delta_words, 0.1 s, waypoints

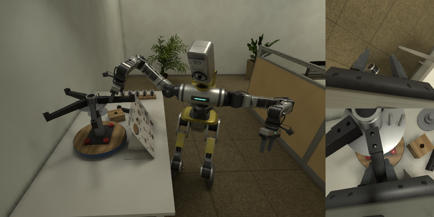R -313 502 968, -45 89 3, -6 -6 100, 26. L 560 664 707, -8 96 -28, -90 -19 -39, 52. Base. Camera 839, 0 51 86, 100 -1 0

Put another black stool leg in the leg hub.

R right 1 cw 1 tipright 1 close 25 L left 1 B500500500
